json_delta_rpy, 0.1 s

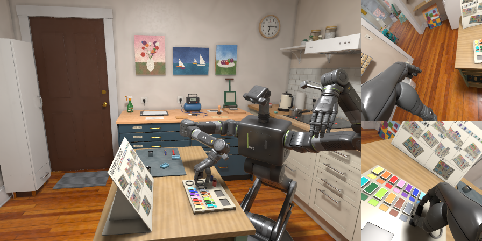R 542 -113 43, 15 6 -99, 79 -61 8, 14, tips 15 26 124, 16 66 125, 6 45 63, -10 42 56, -22 42 51. L 414 343 398, 0 0 -100, -100 0 0, 96, tips 15 12 123, 21 -106 124, 4 -106 125, -13 -107 122, -28 -104 102. Base. Camera 1378 493 632, -72 -65 -23, -67 74 0

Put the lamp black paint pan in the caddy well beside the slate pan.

{"right": {"position": {"x": -0.6, "y": -0.5, "z": -2.0}, "rotation": {"roll": 0.3, "pitch": -0.4, "yaw": 0.3}, "grip": 0.00}}
